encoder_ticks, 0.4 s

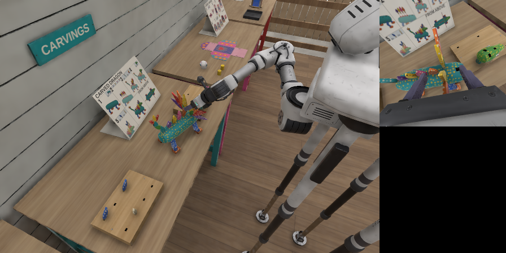R joints 69 103 -91 140 -125 75 90, 700 -18 206, 66 -11 -74, -17 -99 0, 78. Torso joints 672. Base. Camera 283 732 933, 34 -60 -72, -86 -51 2
2832,3222,1012,3639,625,2904,3069,78,672,0,0,2048

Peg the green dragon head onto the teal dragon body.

2916,3223,1059,3585,721,2751,2821,78,672,0,0,2048
